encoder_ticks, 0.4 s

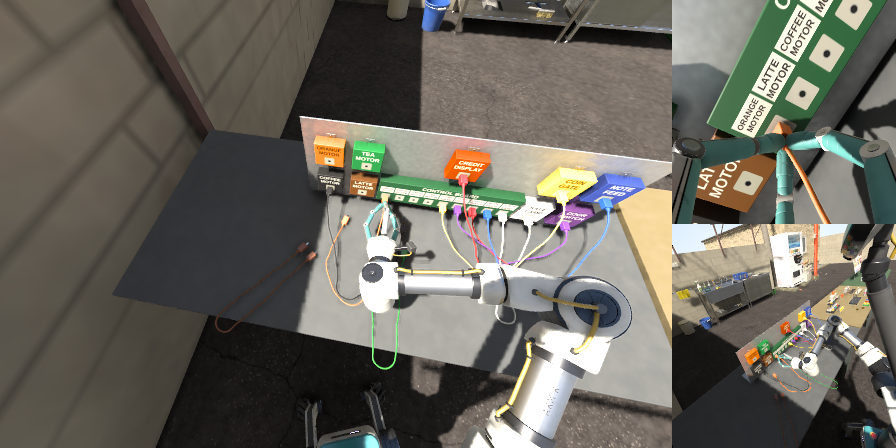R joints 145 43 -116 123 -154 91 106, 799 -234 78, 92 -34 -18, -16 6 -98, 2, tips 0 -6 198, 6 5 198, -7 5 198. Torso joints 67. Base. Camera 425 -12 726, 46 -8 -88, -18 -98 0
3698,2534,724,3449,292,3083,3258,2,0,-6,198,6,5,198,-7,5,198,67,0,0,2048

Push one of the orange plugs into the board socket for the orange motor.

3698,2531,730,3452,294,3095,3258,29,0,-23,199,19,11,199,-19,11,199,66,0,0,2048
